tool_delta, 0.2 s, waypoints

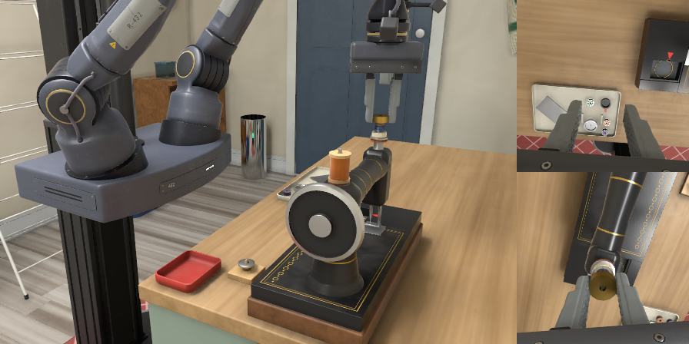R 208 162 777, 0 100 -1, -99 0 15, 26. L 277 126 997, 0 100 0, -49 0 -87, 42. Base. Camera 434, 0 32 95, 100 1 0

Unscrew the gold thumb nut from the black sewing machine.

R500499499500499440490 L500500500 B500500500
